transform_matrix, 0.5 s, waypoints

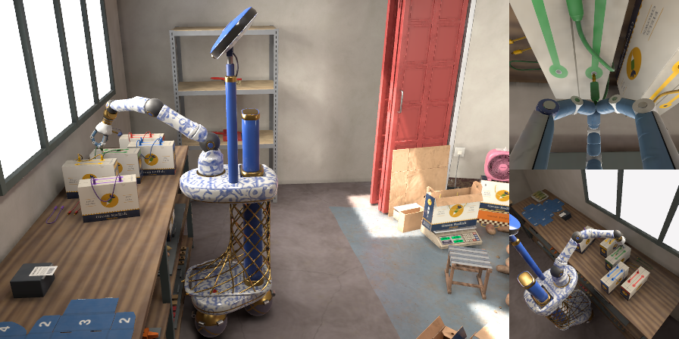R 702 -184 231, 43 4 -90, 40 89 23, 0, tips 0 -7 133, 9 7 134, -6 3 134. Base. Camera -28 2340 1039, -6 -93 -36, -100 7 -1
matrix: -0.808 0.401 0.432 0.702 0.461 0.887 0.038 -0.184 -0.368 0.230 -0.901 0.231; gripper: 0.000; thumb: 0.000 -0.007 0.133; index: 0.009 0.007 0.134; middle: -0.006 0.003 0.134
base: 0.000 0.000 0.000

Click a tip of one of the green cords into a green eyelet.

matrix: -0.807 0.402 0.432 0.686 0.461 0.886 0.038 -0.188 -0.368 0.230 -0.901 0.230; thumb: 0.000 0.000 0.129; index: 0.001 0.000 0.127; middle: 0.003 -0.002 0.127
